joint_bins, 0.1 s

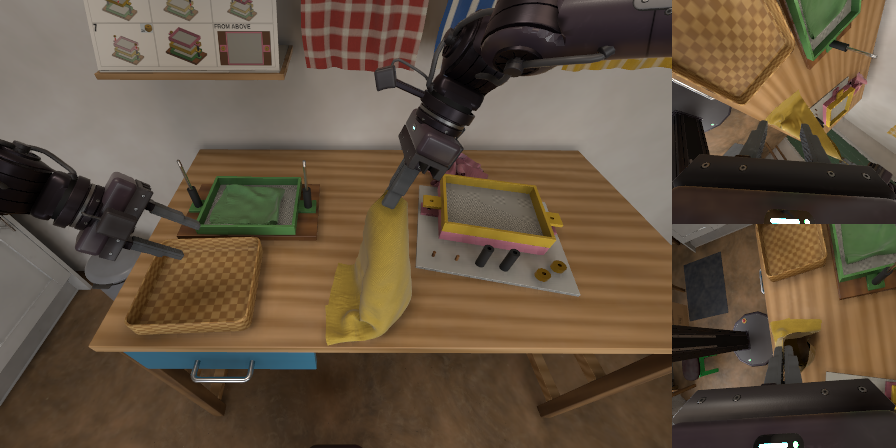R joints 146 29 -139 102 -36 59 -89, 469 -83 292, -15 38 -91, 98 -7 -20, 2. L joints 131 86 -120 117 -63 33 -3, 444 249 227, 19 -64 -74, 63 -50 60, 45. Torso joints 684. Base. Head 0 47. Camera 135 2 595, 68 0 -73, 0 -100 0

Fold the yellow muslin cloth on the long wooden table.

124 136 129 131 121 122 118 0 128 128 128 128 128 128 128 105 129 128 128 128 128 128
